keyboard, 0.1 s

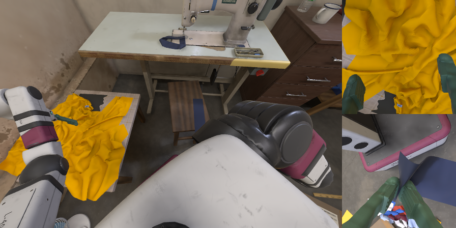R 212 630 129, -21 89 -42, -2 42 91, 2. L -491 480 190, 0 100 0, -77 0 -64, 100. Camera 1160, 0 87 49, 100 0 0

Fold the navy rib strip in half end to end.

R> d1 r7 w12 i1 l2 z3
